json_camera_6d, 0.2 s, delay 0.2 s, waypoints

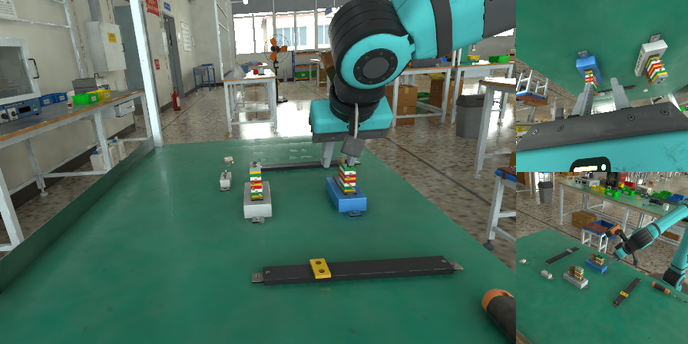R 140 -24 585, 4 58 82, -100 7 0, 32. Base. Camera 314, -6 -94 -33
{"arm": {"position": [0.140, -0.024, 0.585], "rotation": [0.060, 0.814, -0.577, -0.997, 0.073, 0.001], "gripper": 0.032}, "base": [0.000, 0.000, 0.000]}

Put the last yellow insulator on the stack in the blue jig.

{"arm": {"position": [0.099, 0.032, 0.494], "rotation": [0.055, 0.812, -0.581, -0.998, 0.070, 0.005], "gripper": 0.032}, "base": [0.000, 0.001, 0.000]}
